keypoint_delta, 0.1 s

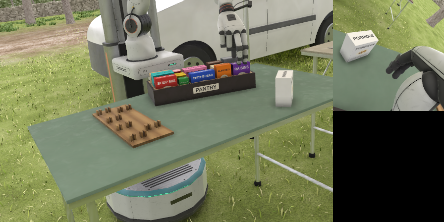R 269 323 1450, -2 100 0, 6 0 -100, 110, tips 21 2 177, 33 134 178, 9 132 178, -14 58 92, -31 56 83. Base. Camera 491, -4 34 94, 99 12 0

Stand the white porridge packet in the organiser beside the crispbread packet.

R533502463516501517487499481t500490500i500508500m500509500r500500500l501499501 B500500500
